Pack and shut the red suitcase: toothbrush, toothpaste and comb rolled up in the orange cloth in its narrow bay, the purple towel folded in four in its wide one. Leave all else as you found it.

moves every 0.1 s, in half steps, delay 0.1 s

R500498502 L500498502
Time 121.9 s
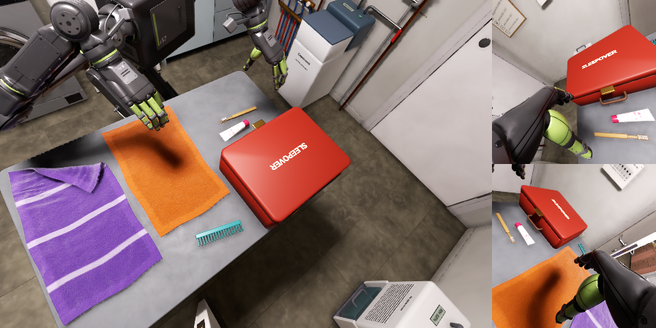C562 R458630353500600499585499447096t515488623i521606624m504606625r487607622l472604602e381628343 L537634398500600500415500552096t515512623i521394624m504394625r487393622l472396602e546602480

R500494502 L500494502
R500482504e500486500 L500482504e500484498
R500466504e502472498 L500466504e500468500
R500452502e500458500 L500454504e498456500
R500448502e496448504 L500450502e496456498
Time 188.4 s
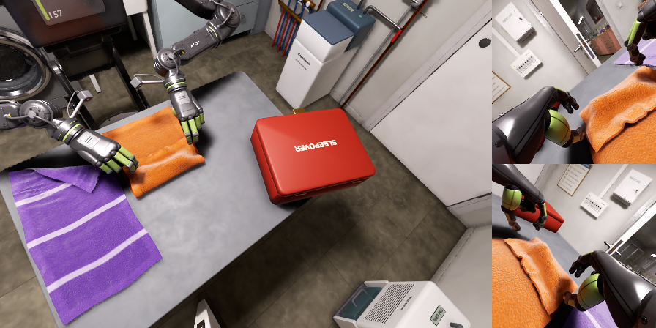C562 R441664327540590481581456461036t515521624i524572625m506572625r490540566l479539559e327629331 L482664358521590462456544578036t515479624i524427625m506428625r490460566l478461560e505631459

R474494547511508519500 L463496552527508513500
R473498551513510525500e523488487 L463500554533510516500
R473502553513510525500 L461506556533510516500
R473504553515510525500 L465508550533510516500
R473506551515510527500 L470512542533510514500
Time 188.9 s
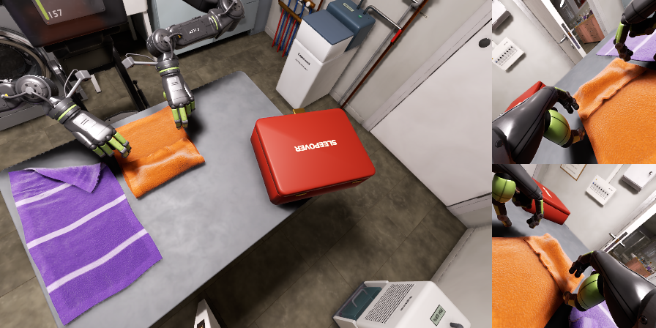C562 R434663339525596487584472453036t515521624i524572625m506572625r490540566l479539559e330627329 L472664372509598482458521588036t515479624i524427625m506428625r490460566l478461560e507626462

R478506545515510527500 L478512529523508511500
R482510537515510525500 L489512515514504507500
R487512525509508518500 L496506508
R493510514505506512500 L498500504502502502500
R496506506 L498498502
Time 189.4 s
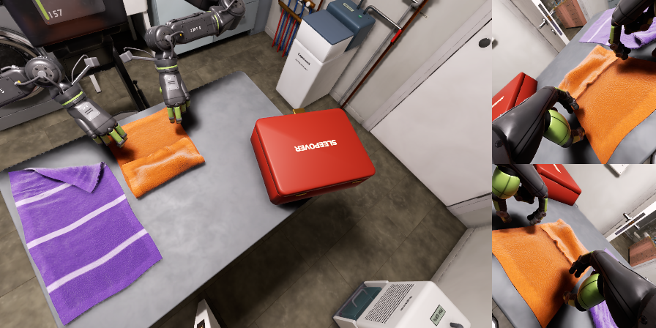C562 R428666350503600499582497443036t515521624i524572625m506572625r490540566l479539559e339629328 L468667379500600500461501592036t515479624i524427625m506428625r490460566l478461560e508625461

R498500502 L500498500500500500500
hold
hold
hold
L498498502
R498500506 L494500508
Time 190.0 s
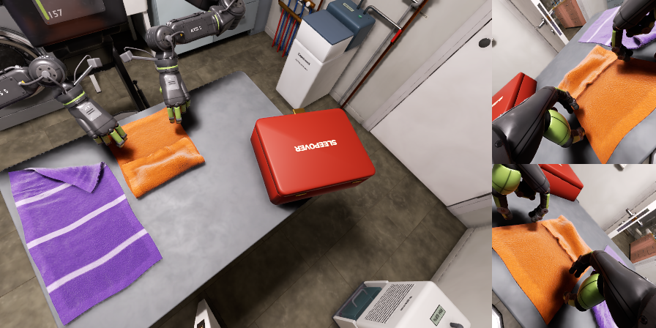C562 R427667351500600500581500442036t515521624i524572625m506572625r490540566l479539559e340629328 L468667379500600500462500593036t515479624i524427625m506428625r490460566l478461560e508624461

R491504516 L489504515
R485512525 L483512527e499502510
R480522533500502500500 L476520537
R482528531 L476526533500502500500
R489532521e496514506 L483532521
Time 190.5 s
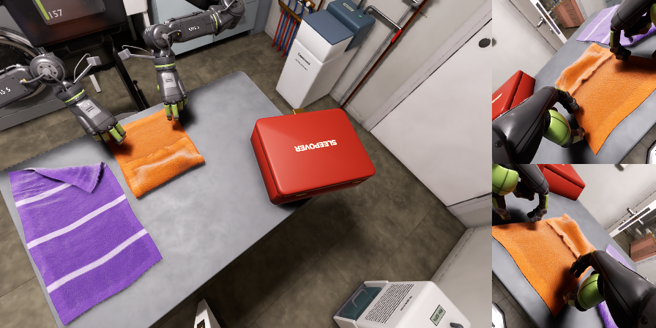C562 R424670356500600500581500442036t515521624i524572625m506572625r490540566l479539559e340632329 L464670384500600500462500593036t515479624i524427625m506428625r490460566l478461560e508626464

R493532510 L491534510
R498532502 L498534504
R498526502 L500528502
R498520502 L498520502
R498514502i500500501 L498512502
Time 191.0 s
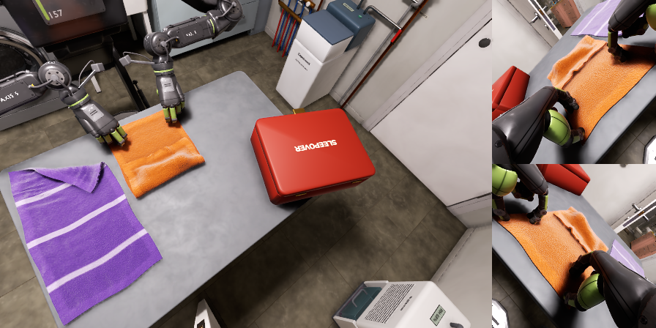C562 R423678358501600500581499441036t515521624i524572625m506572625r490540566l479539559e338635331 L462679387500600500463500593036t515479624i524428625m506428625r490460566l478461560e506630466

R498514502502500502500t501503500
Rt501507499i499498500m500497500r500500498l500500498 L500512502t501495500i499502500m500501500r500500499l501500499
Rt502512498i499495499m500495499r500500497l501500497 Lt501491499i499504500m500504500r500500497l501500497
Rt501511498i500496499 Lt502488498i499505499m500505499
Rt501506500i500497500m500498500r500500497l501501497 Li500505499r500500497
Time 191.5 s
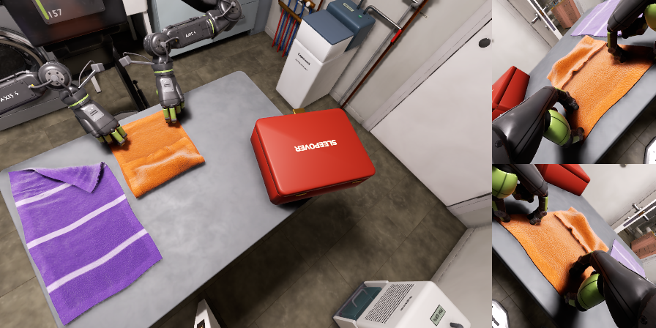C562 R423678358501600500581499441031t515525623i523571625m506571624r490540564l479539558e338635331 L462679387500600499463501593034t514477624i523428625m506429624r490460565l479460559e506630466

Rt500500501m500499501r500500497 Lt501495500m500503500r500500497l501500498
Rt500497501m500500501l500500498 Lt500501501i500502501m500501501l500500498
Rr500501498l500501498 Lt500503501i500501501m500500501r500500497l500500498
Rt500498501m500499501r499501500l500501500 Lt500502501m500501501r500499498l500499498
R496512502t500505499i500495499m500496499 L500510504t500494499i500505499m500505499r500498499l500499499
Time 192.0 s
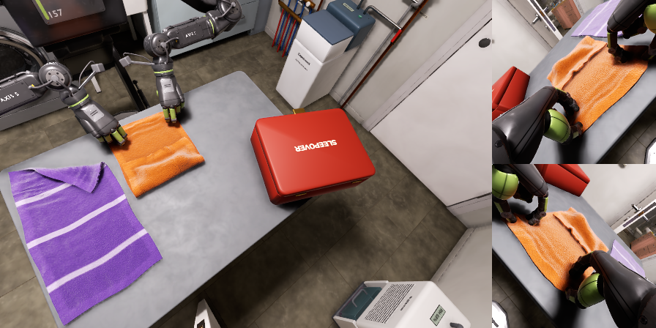C562 R424678358501600500581499441023t515530623i523569625m506568624r490540560l479540554e338636331 L462679387500600499463501593022t515469623i523432625m506433624r490460561l479460555e506631466

R498508500t501514496i499491498m500492498r500501500 L500508502t501485496i499510498m500509498l500499499
R500508498t502520493i499488497m500489496r500501498l500500498 L502508500t502480493i499513497m499511496r499499499l500499499
R502508496t502517494i499489497 L502506498t502484494i499511497m499509497r499499498l500499498
R502506498t501511496m499493498r500501497 L502506498t501489496i499510498m500507498
R500504498i499493499l500501498 L502504498r500499498l500500498
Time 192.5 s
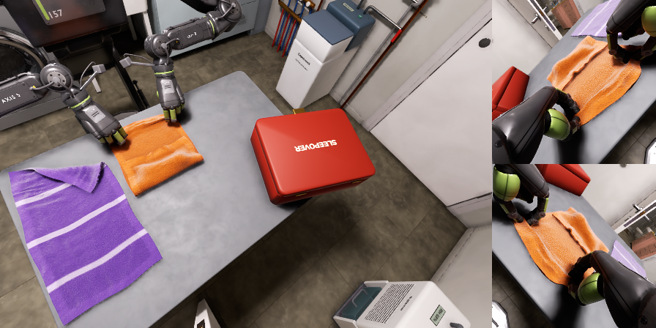C562 R424679358501600500581499442003t516543620i523562623m506560622r490542559l478541553e339636331 L462679386500600499463501593002t516457620i523439624m506441622r490458559l478459553e506631466

R500504496i499493499m499494499r500501498 L502504498t501489496m500507498r500499498
R502506496t501511496i499492498m500493498 L502506496t501487495i498509497m499508497l500500499
R502506494t501512496i499492498m500492498 L502506496t501486495i498510497
R504506494t502513495i499492498r500500499 L504506496m500508497
R504506494m500492497 L504506494t502486494
